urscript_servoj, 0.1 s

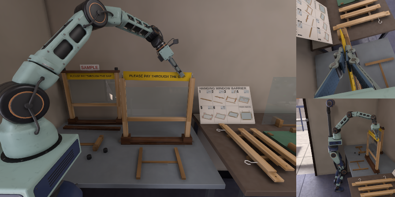R joints 35 39 -5 61 -31 58 -117, 511 -541 470, 0 -62 -78, -100 -1 0, 3. Torso joints 403. Base. Camera -335 -364 582, 95 2 -30, 2 -100 -1
servoj([0.6038, 0.6815, -0.0911, 1.0659, -0.5427, 1.0153, -2.0373])
rq_move(250)
set_torso([0.403])
set_base([0.000, 0.000, 0.0000])

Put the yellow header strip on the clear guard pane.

servoj([0.5865, 0.6770, -0.1082, 1.1315, -0.5709, 0.9552, -1.9972])
rq_move(254)
set_base([0.000, 0.000, -0.0001])
